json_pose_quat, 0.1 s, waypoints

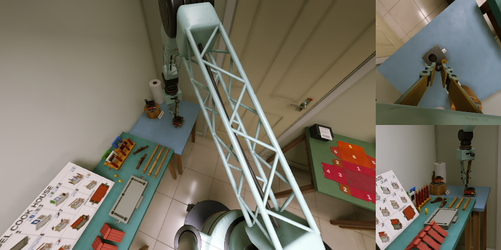R 656 582 113, 0 0 -100, -71 70 0, 19. Camera 47 235 944, 53 20 -82, 35 -94 0
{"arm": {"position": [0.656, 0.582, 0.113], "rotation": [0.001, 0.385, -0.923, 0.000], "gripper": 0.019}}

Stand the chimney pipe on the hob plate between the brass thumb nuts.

{"arm": {"position": [0.656, 0.582, 0.112], "rotation": [0.002, 0.382, -0.924, 0.000], "gripper": 0.029}}
